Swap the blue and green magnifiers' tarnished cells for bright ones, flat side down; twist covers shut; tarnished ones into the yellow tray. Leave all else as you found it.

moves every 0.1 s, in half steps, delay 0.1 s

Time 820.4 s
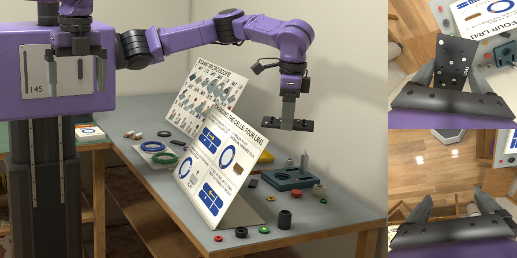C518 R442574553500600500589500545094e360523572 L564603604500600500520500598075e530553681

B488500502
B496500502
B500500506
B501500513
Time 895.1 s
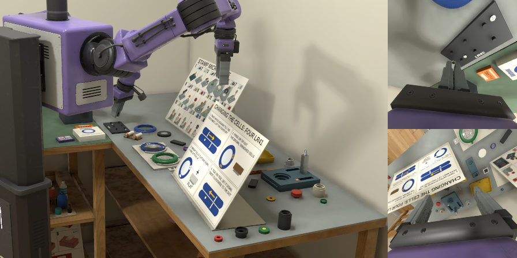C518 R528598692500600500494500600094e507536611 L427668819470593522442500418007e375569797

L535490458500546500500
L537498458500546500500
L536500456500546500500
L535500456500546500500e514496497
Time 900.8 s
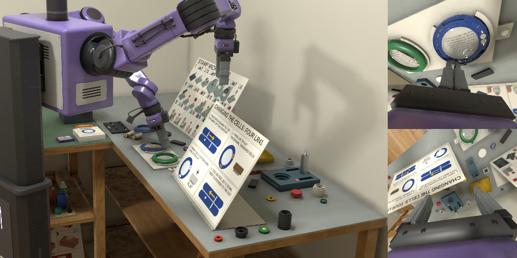C518 R528598692500600500494500600094e507536611 L484674744537593498507500600007e409569781

L498500501500500500506
hold
hold
L500498500
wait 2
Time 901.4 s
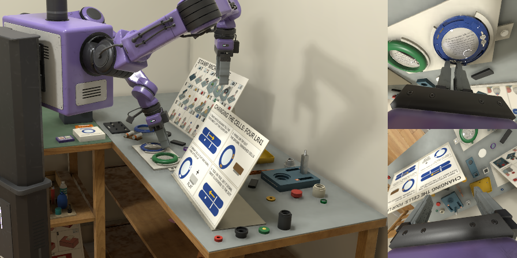C518 R528598692500600500494500600094e507536611 L484674744537593498507500600013e409569781

hold
L500470500
L498442505499498503513
L487440533498486505500
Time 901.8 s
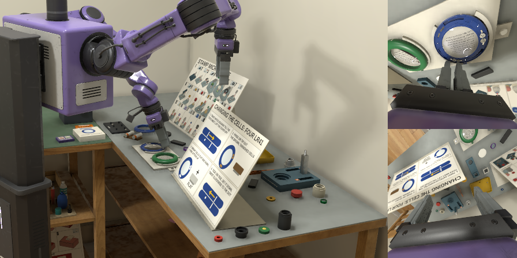C518 R528598692500600500494500600094e507536611 L484669744537593498507500600026e408566781

L475462563495474510500e459472527
L466486588495464515500
L462496596494460517500
L461500599492460518500
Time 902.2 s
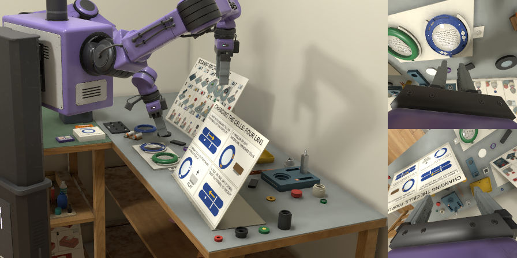C518 R528598692500600500494500600094e507536611 L479665757531595501489503599026e402562786

L461502599494460517500
L462502596493460516500
L462502596494458517500
L460502597494458517500
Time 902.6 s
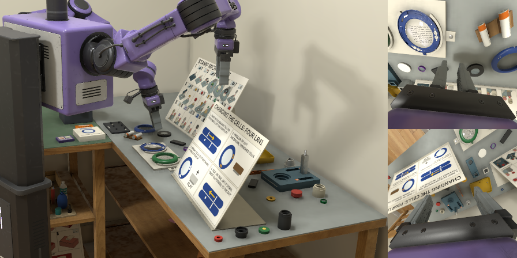C518 R528598692500600500494500600094e507536611 L473665774521598503465505593026e395562789

L461502599494458517500
L462502596494460517500
L462502596494460517500
L462504596494460517500
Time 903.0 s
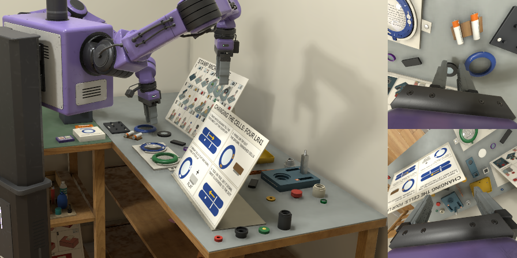C518 R528598692500600500494500600094e507536611 L466665790510599503443503582026e391564791

L463508594493460516500
L468528577494466513500
L477546556497476510500
L486542531
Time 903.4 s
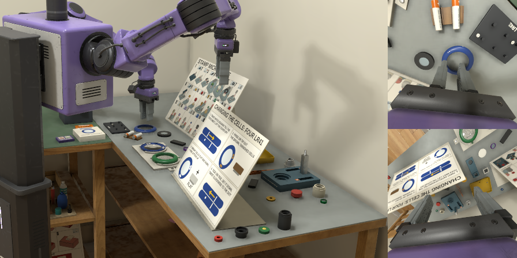C518 R528598692500600500494500600094e507536611 L460669804501600500427501568026e390568792

L495522515501494502500
hold
L500500500
hold
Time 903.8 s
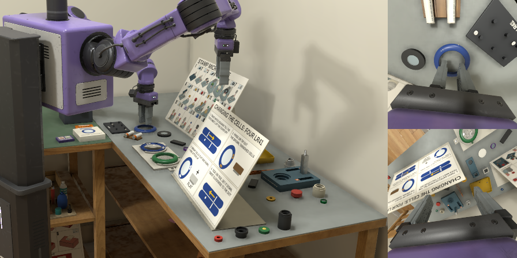C518 R528598692500600500494500600094e507536611 L460672806500600500425500566026e391570792

hold
L502512499
L502522499
L501530497
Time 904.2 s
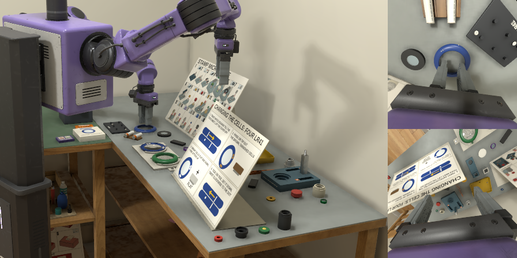C518 R528598692500600500494500600094e507536611 L460674806500600500425500566026e392571792

L500526500
L500518500
hold
hold
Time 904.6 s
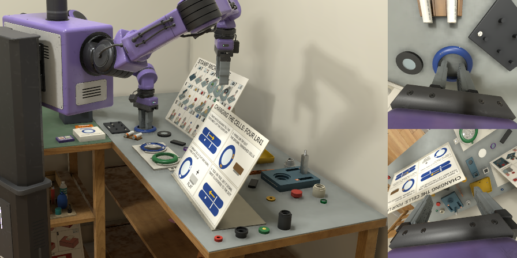C518 R528598692500600500494500600094e507536611 L460677806500600500425500566026e393574791

hold
L500500500500500500516
hold
hold
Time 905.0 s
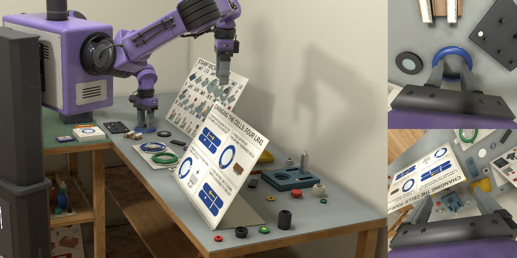C518 R528598692500600500494500600094e507536611 L460677806500600500425500566039e393574791

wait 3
L500462496
L501428487
L509416456
L514436420500502500500
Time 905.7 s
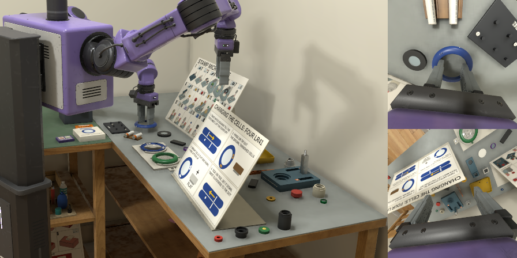C518 R528598692500600500494500600094e507536611 L460669804501600500425500566039e391568792

L520464387
L523484373
L524496368499502503500
L524500368
